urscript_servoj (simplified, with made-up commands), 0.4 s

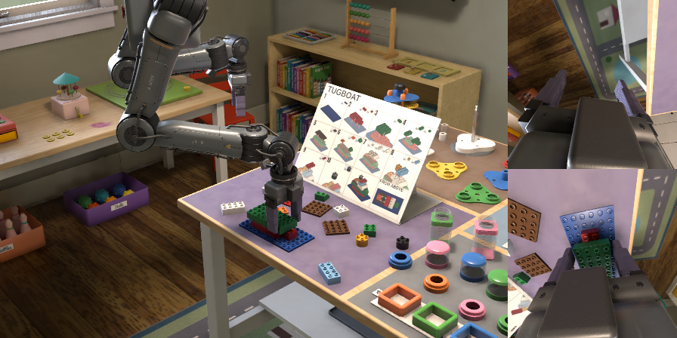R joints -27 -6 9 114 14 -86 33, 258 -298 46, 0 0 -100, -84 -54 0, 73. L joints -33 -2 9 131 19 -99 -27, 233 316 140, 0 0 -100, 0 -100 0, 94. Torso joints 624. Base. Camera -49 -1819 952, 14 89 -44, 99 -17 -3
right: servoj([-0.4790, -0.0995, 0.1500, 1.9863, 0.2481, -1.4981, 0.5790])
right: rq_move(57)
left: servoj([-0.5704, -0.0407, 0.1565, 2.2912, 0.3235, -1.7295, -0.4735])
left: rq_move(0)
set_torso([0.624])
set_base([0.000, 0.000, 0.0000])

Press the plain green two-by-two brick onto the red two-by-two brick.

right: servoj([-0.3416, -0.0439, 0.1527, 1.9702, 0.1786, -1.6278, 0.4806])
right: rq_move(133)
set_base([0.000, 0.000, 0.0002])
